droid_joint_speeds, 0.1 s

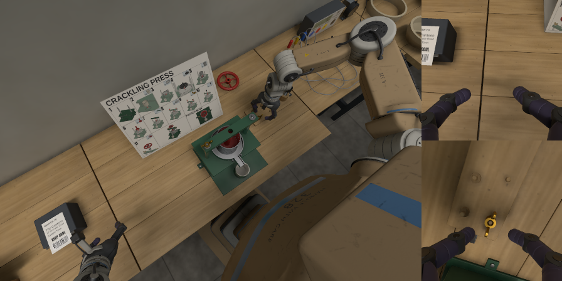R joints 100 47 -124 103 -61 -1 -45, 367 -347 61, 0 0 -100, -99 -17 0, 41, tips 0 -29 146, 0 28 147. L joints 124 71 -122 134 -65 -18 -126, 393 370 200, 50 -4 -87, -7 -100 0, 52, tips 0 35 146, 0 -34 147. Torso joints 512. Base. Camera 232 109 855, 24 -24 -94, -69 -73 1

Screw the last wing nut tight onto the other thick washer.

[-0.22, -0.06, -0.03, -0.19, 0.17, -0.08, -0.11, 0.74, 0.000, 0.018, 0.000, 0.000, -0.019, 0.000, 0.00, 0.00, 0.00, 0.00, 0.00, 0.00, 0.00, 0.58, 0.000, 0.000, 0.000, 0.000, 0.000, 0.000, 0.000, 0.000, 0.000, 0.00]
